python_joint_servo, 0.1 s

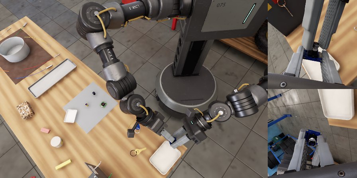R joints -58 124 32 101 -5 19 12, 608 -319 139, 44 63 -64, -53 -39 -75, 20. L joints 74 -14 -77 57 -32 -16 -149, 621 -300 121, 38 -78 -50, -81 -2 -59, 31. Torso joints 574. Camera 759 -419 819, -49 -4 -87, 4 100 -6
right.servo_j([-1.014, 2.172, 0.562, 1.762, -0.089, 0.329, 0.207])
right.gripper.move(0.020)
left.servo_j([1.295, -0.250, -1.347, 0.990, -0.555, -0.280, -2.605])
left.gripper.move(0.031)
torso.move(0.574)

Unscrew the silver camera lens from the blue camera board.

right.servo_j([-1.022, 2.165, 0.579, 1.766, -0.103, 0.324, 0.719])
left.servo_j([1.293, -0.250, -1.348, 0.989, -0.553, -0.280, -2.607])
left.gripper.move(0.021)
torso.move(0.575)
